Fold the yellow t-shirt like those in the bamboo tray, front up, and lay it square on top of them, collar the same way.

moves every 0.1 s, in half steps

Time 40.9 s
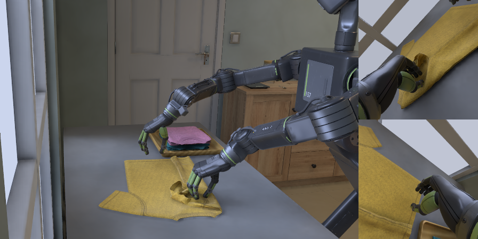C515 R484621592500600500401500483038t515520625i521574626m504574625r487574622l472576609e553565659 L524629526488599500599512500013t515467624i521439625m504439626r487439622l472436610e590551467

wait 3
L502502500t501500501
L502504500
L502504500
hold
hold
Lt501501500
L500504500t501504500i500497500m500497500r500497500l500498500
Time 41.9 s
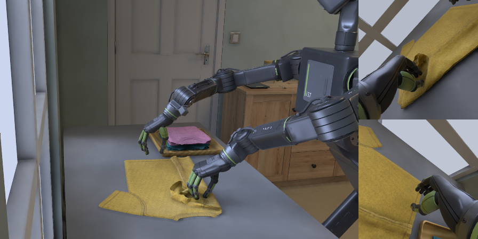C515 R484621592500600500401500483038t515520625i521574626m504574625r487574622l472576609e553565659 L524630526488599500599512500013t515466625i521439625m504439626r487439622l472436610e590551467

L498504500t501505500
L496502500500500498500t501508500i500496500m500496500r500496500l500496500
L496502500r500497500
L496502500500500496500t501509500i500496500m500496500r500496500l500496500
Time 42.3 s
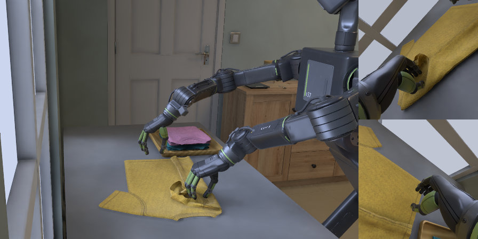C515 R484621592500600500401500483038t515520625i521574626m504574625r487574622l472576609e553565659 L523630526489599500599511500021t515471624i521435625m504435626r487435622l472432610e590551467

L496502500t501508501
L496502500500500498500t501510501i500495500m500495500r500496500l500496500
L498502500500500498500i500497500
L498502500t501510500i500496500m500496500r500496500l500496499
